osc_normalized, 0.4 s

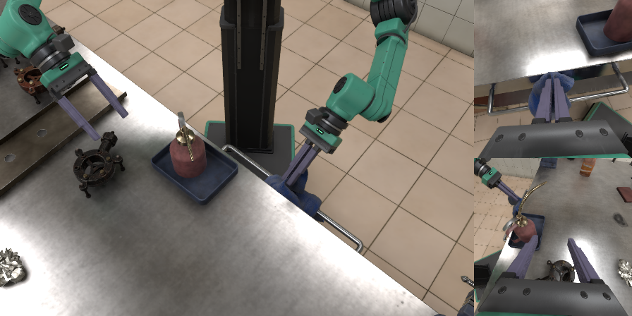R 490 -257 1045, 41 62 -67, 83 -55 0, 62. L 485 112 876, 51 -50 -69, -70 -72 0, 4. Camera 1001 34 1665, -58 -5 -81, -7 100 -1

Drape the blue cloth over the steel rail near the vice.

[0.000, 0.000, 0.000, 0.000, 0.000, 0.000, -0.54, 0.000, 0.000, 0.000, 0.000, 0.000, 0.000, 0.96]
